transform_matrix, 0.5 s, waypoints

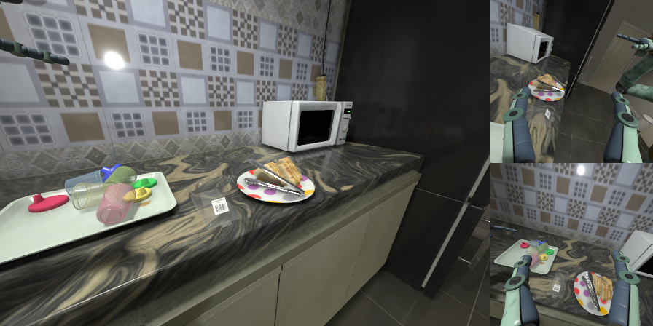R 337 27 429, 59 79 -19, 81 -54 25, 83, tips 0 -50 96, 0 49 97. L 269 291 325, 72 -69 -7, -65 -70 30, 83, tips 0 50 96, 0 -49 97. Camera 121 25 254, 91 24 -33, 25 -97 0
right matrix: -0.090 0.806 0.585 0.337 0.298 -0.539 0.788 0.027 0.950 0.245 -0.191 0.429; gripper: 0.083; thumb: 0.000 -0.050 0.096; index: 0.000 0.049 0.097
left matrix: 0.256 -0.646 0.719 0.269 0.170 -0.702 -0.691 0.291 0.952 0.300 -0.070 0.325; gripper: 0.083; thumb: 0.000 0.050 0.096; index: 0.000 -0.049 0.097

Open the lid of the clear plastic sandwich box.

right matrix: 0.219 0.748 0.626 0.358 0.347 -0.660 0.666 0.074 0.912 0.071 -0.404 0.247
left matrix: 0.255 -0.646 0.719 0.270 0.169 -0.703 -0.691 0.291 0.952 0.298 -0.070 0.325
